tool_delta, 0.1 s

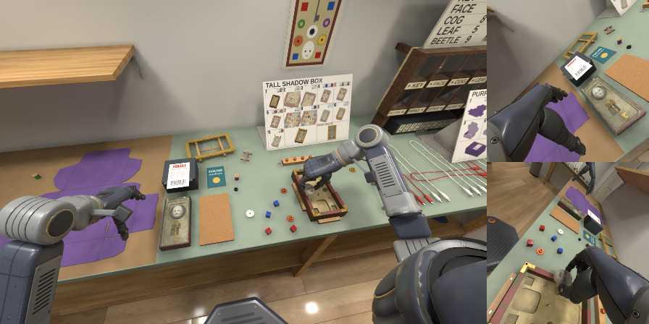R 230 539 379, -3 100 1, -100 -3 -1, 16, tips 15 26 124, 15 69 125, 7 45 62, -10 42 56, -22 42 51. L -308 488 249, 0 100 0, 2 0 -100, 96, tips 15 12 123, 21 -106 124, 4 -106 125, -13 -107 122, -28 -104 102. Base. Camera 620, 0 74 68, 100 0 0

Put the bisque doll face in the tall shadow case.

R523462501501500505485t501510498i501491498m500500500r500500500l500500500 L500500500 B500500500
